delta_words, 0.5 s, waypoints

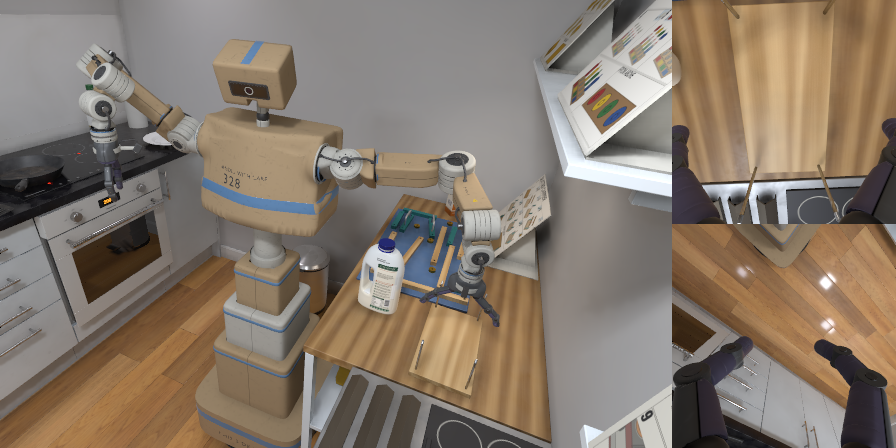R -584 506 992, -1 100 0, 28 0 -96, 62, tips 0 -40 146, 0 39 147. L 385 713 790, 6 99 13, 91 0 -41, 126, tips 0 98 129, 0 -98 132. Base. Camera 837, 4 50 87, 100 -7 0

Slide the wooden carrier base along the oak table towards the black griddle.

R right 0 tipaway 0t500500500i500500500 L left 1 up 20 near 1 tipaway 0t500500500i500500499 B500500500
